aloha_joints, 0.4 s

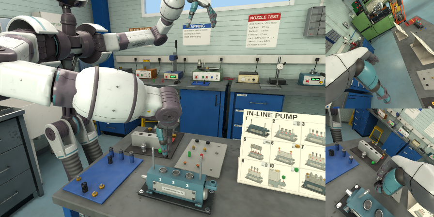R joints 91 50 -100 92 121 -60 -76, 624 -187 145, -1 0 -100, -24 97 0, 11, tips 22 41 153, 33 73 154, 9 72 155. L joints 107 61 -58 106 71 -106 51, 635 370 637, -1 0 -100, -96 -27 1, 119, tips 21 14 152, 30 -130 154, 6 -130 154. Torso joints 556. Base. Camera 873 -817 540, -36 88 -32, 93 37 -3
[1.861, 1.063, -1.016, 1.850, 1.242, -1.846, 0.898, 1.00, 0.021, 0.014, 0.152, 0.030, -0.130, 0.154, 0.006, -0.130, 0.154, 1.593, 0.880, -1.747, 1.611, 2.118, -1.044, -1.322, 0.10, 0.022, 0.041, 0.153, 0.033, 0.073, 0.154, 0.009, 0.072, 0.155, 0.556, 0.000, 0.000, 0.000]

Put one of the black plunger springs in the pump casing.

[1.865, 1.063, -1.014, 1.851, 1.243, -1.847, 0.898, 1.00, 0.021, 0.014, 0.152, 0.030, -0.130, 0.154, 0.006, -0.130, 0.154, 1.601, 0.831, -1.718, 1.373, 2.170, -1.053, -1.309, 0.00, 0.023, 0.049, 0.150, 0.033, 0.069, 0.153, 0.009, 0.069, 0.153, 0.556, 0.000, 0.000, 0.000]
